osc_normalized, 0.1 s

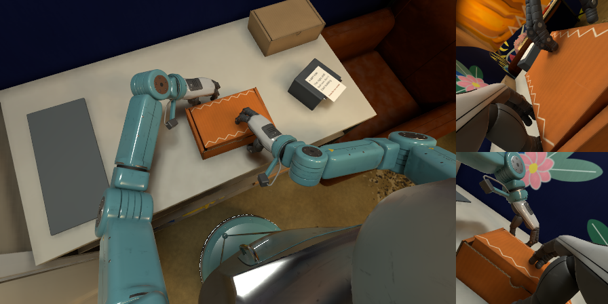R 423 -26 840, 29 20 -94, 95 9 31, 68, tips 15 6 124, 21 88 125, 4 91 125. L 580 47 806, 19 -15 -97, -13 98 -18, 30, tips 15 -25 125, 21 -69 125, 4 -70 125. Base. Camera 207 145 1454, 28 -17 -95, -30 -95 8

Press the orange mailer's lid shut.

[-0.002, 0.002, -0.026, 0.000, 0.000, 0.000, -0.34, 0.000, 0.000, 0.000, 0.000, 0.000, 0.000, 0.000, 0.000, 0.000, 0.000, 0.000, 0.000, 0.000, 0.000, 0.000, 0.38, 0.000, 0.000, 0.000, 0.000, 0.000, 0.000, 0.000, 0.000, 0.000, 0.000, 0.000, 0.000]
